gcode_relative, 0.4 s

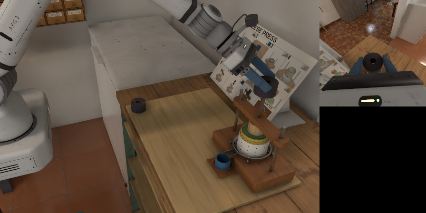R 751 -261 301, 58 -56 -59, -69 -72 -1, 57. Camera 274 -793 694, 26 77 -58, 95 -33 -1

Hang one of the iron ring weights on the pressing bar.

G91 G1 X1.3 Y-0.3 Z-6.8 A0.0 B-0.6 C0.5 S47.5
